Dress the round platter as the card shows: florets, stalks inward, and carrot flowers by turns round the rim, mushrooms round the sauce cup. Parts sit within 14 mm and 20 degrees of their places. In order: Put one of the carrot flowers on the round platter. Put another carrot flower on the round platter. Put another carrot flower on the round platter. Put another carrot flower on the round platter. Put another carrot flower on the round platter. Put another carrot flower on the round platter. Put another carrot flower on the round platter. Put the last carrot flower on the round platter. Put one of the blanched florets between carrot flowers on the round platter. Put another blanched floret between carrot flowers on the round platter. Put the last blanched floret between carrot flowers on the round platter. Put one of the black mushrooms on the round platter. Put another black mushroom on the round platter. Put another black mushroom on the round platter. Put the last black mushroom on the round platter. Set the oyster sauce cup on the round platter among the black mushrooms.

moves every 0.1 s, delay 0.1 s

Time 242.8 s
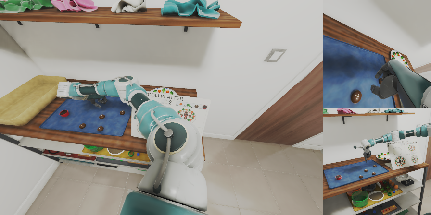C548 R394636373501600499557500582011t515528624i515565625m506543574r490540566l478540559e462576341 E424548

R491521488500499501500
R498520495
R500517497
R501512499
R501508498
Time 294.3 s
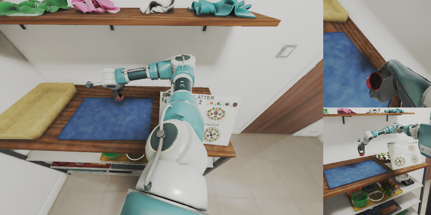C548 R434619380500600500475500597029t515517624i515577625m506545563r490543556l478542551e523556353 E424548

R553499517500511500500e537478489
R553499516500511500500e535480487
R553499516500512500500e532481486
R553499516500512499500e530480485
R553499516500511499500e528481484
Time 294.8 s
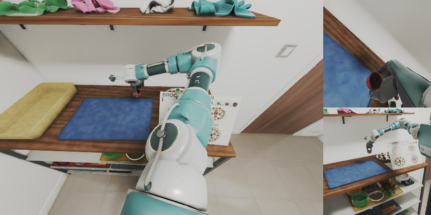C548 R461619390500600500496500600029t515517624i515577625m506545563r490543556l478542551e541545346 E424548

R553499517500511499500e525483484
R553499517500512500500e522485484
R553499516500512500500e520486484
R553499516500511500500e519488484
R553502516500511500500
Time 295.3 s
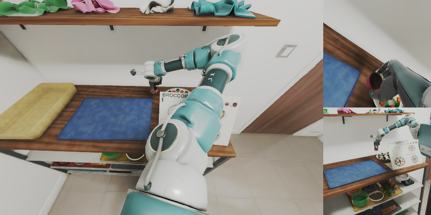C548 R488619399500600500517500599029t515517624i515577625m506545563r490543556l478542551e553537337 E424548

R553507516501511499500
R552513516501511499500
R552519517500512500500
R551525516500512500500
R548529515500510499500
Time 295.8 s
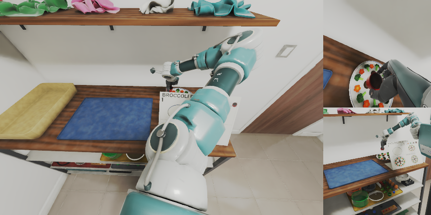C548 R513626408500600500535501594029t515517624i515577625m506545563r490543556l478542551e557535333 E424548

R541532513501509499500
R533533510501507500500
R523533506501505500500e492518511
R512532503500503499500
R505528501
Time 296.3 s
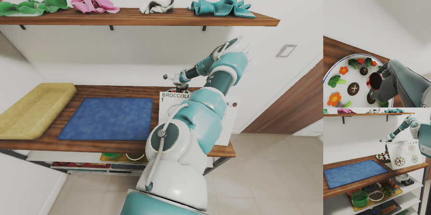C548 R531643414500600500547500588029t515517624i515577625m506545563r490543556l478542551e554540336 E424548

R501524500
R499519499
R499513498
R499507498
hold
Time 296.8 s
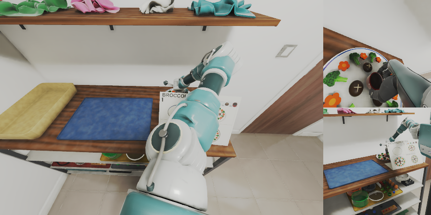C548 R532654414500600500548500588029t515517624i515577625m506545563r490543556l478542551e549545341 E424548

R499500499
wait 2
Rt500506500i501494500
Rt500501500i500500501
R499499499t500499500i500501500
R499497499t500499500i500501500
R500492499t500498500i500502499
R500485498t500497500i500503500
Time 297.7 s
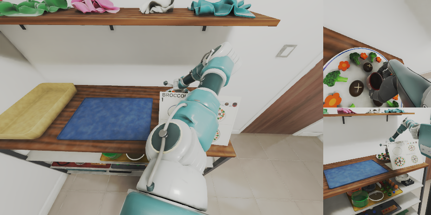C548 R532654414500600500547500588032t515515624i515579625m506545563r490543556l478542551e550545341 E424548

R500474498t500494500i500506500m500499504r500499504l500499503
R499465498500500501500i500504500m500499506
R499458498t500497500m500500506r500498507l501498506
R499455498m500500506l500499504e514485485
R499457498m500500505r500501503l500500503
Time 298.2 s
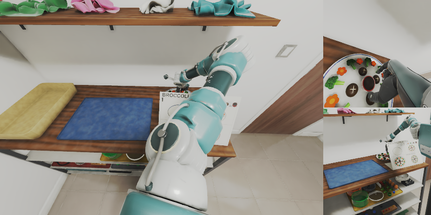C548 R532637414500600500547500588040t515509624i515584625m506544569r490541562l479540555e557537334 E424548

R498461498m500499504r500500502l500500502
R499470499m500500503r500500502
R499480499r500499502
R498490499l501500501
R499496499500501500500
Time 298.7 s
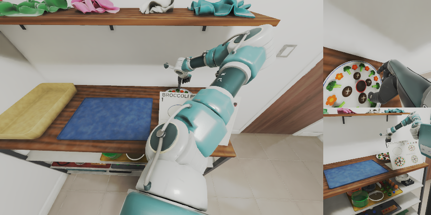C548 R532621414500600500547500588040t515509624i515584625m506544574r490541565l478540558e560532329 E424548

R499499499
Rr500500501l500499501
hold
hold
hold
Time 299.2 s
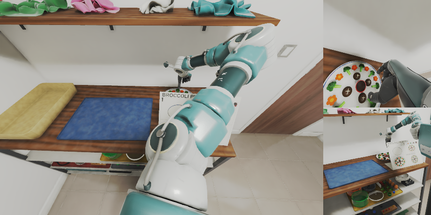C548 R532621414500600500548500588040t515509624i515584625m506544574r490540566l479539560e560532329 E424548

hold
hold
hold
hold
